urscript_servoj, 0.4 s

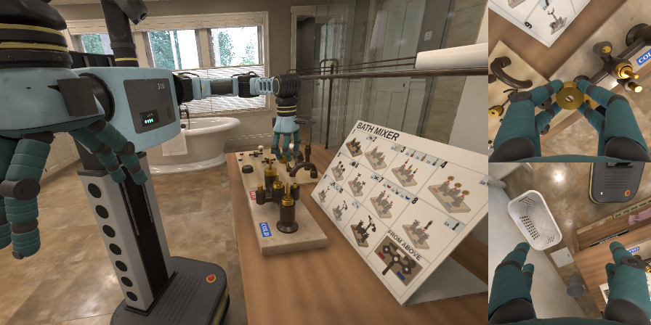R joints -36 85 63 115 -81 116 114, 345 -429 304, 0 0 -100, 0 100 0, 112, tips 19 -66 131, 19 66 131, -19 66 131, -19 -66 131. L joints 88 33 -88 91 88 -91 127, 505 120 168, 0 0 -100, -35 -94 0, 19, tips 19 18 130, 19 -18 130, -19 -18 130, -19 18 131. Torso joints 646. Base. Camera 586 -578 416, -30 89 -36, 95 29 -7
servoj([-0.6306, 1.4883, 1.1031, 2.0135, -1.4220, 2.0231, 1.9825]) # right
rq_move(0) # right
set_thumb([0.019, -0.066, 0.131]) # right
set_index([0.019, 0.066, 0.131]) # right
set_middle([-0.019, 0.066, 0.131]) # right
set_ring([-0.019, -0.066, 0.131]) # right
servoj([1.5301, 0.5796, -1.5317, 1.5848, 1.5351, -1.5844, 2.2150]) # left
rq_move(212) # left
set_thumb([0.019, 0.018, 0.130]) # left
set_index([0.019, -0.018, 0.130]) # left
set_middle([-0.019, -0.018, 0.130]) # left
set_ring([-0.019, 0.018, 0.131]) # left
set_torso([0.646])
set_base([0.000, 0.000, 0.0000])

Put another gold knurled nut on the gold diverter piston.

servoj([-0.6362, 1.4799, 1.0982, 2.0226, -1.4288, 2.0148, 1.9825]) # right
servoj([1.5177, 0.2935, -1.5206, 1.4452, 1.5132, -1.5886, 2.7013]) # left
rq_move(246) # left
set_thumb([0.019, 0.009, 0.127]) # left
set_index([0.019, -0.001, 0.124]) # left
set_middle([-0.019, -0.003, 0.125]) # left
set_ring([-0.019, 0.001, 0.124]) # left
set_torso([0.651])
set_base([0.000, 0.000, -0.0001])
